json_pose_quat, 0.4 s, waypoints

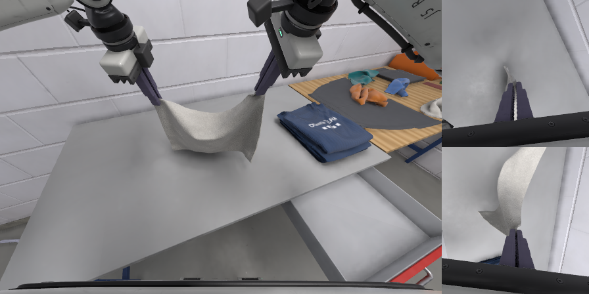R 530 -107 1137, 45 11 -89, 87 19 46, 3. L 561 199 1087, 31 -2 -95, 94 -13 31, 6. Base. Head 0 48. Camera 149 0 1326, 67 0 -74, 0 -100 0
{"right": {"position": [0.530, -0.107, 1.137], "rotation": [0.145, 0.606, 0.759, 0.189], "gripper": 0.003}, "left": {"position": [0.561, 0.199, 1.087], "rotation": [0.110, 0.743, 0.651, 0.110], "gripper": 0.006}, "base": [0.000, 0.000, 0.000], "head": [0.001, 0.838]}

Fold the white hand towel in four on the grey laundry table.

{"right": {"position": [0.563, -0.092, 1.143], "rotation": [0.149, 0.663, 0.715, 0.166], "gripper": 0.002}, "left": {"position": [0.573, 0.258, 1.125], "rotation": [0.138, 0.706, 0.680, 0.139], "gripper": 0.007}}
